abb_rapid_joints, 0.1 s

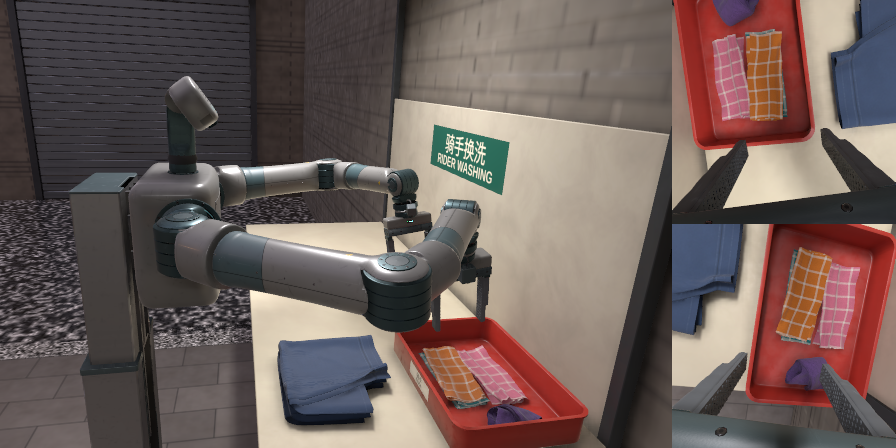R joints 92 44 -84 98 -92 87 -37, 668 -242 261, 15 9 -98, 99 0 15, 98. L joints 92 24 -85 93 -94 85 -21, 668 43 261, 15 -15 -98, -99 0 -15, 99. Torso joints 752. Base. Camera 169 -1130 775, 21 93 -29, 98 -21 4
T_ROB_R: MoveAbsJ [91.6,44.2,-84.3,97.7,-91.9,87.2,-36.7], vmax, fine, tool0;
T_ROB_R: g_MoveTo 98.3;
T_ROB_L: MoveAbsJ [91.6,24.1,-84.6,93.4,-93.5,84.6,-21.0], vmax, fine, tool0;
T_ROB_L: g_MoveTo 98.5;
Set_torso [751.5];
Set_base [0.0,0.0,0.0];

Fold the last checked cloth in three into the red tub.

T_ROB_R: MoveAbsJ [93.3,51.3,-83.2,106.8,-91.1,86.3,-34.8], vmax, fine, tool0;
T_ROB_R: g_MoveTo 104.3;
T_ROB_L: MoveAbsJ [94.0,29.4,-84.4,104.3,-94.1,86.4,-15.2], vmax, fine, tool0;
T_ROB_L: g_MoveTo 104.5;
Set_torso [752.3];
Set_base [0.0,0.1,0.0];
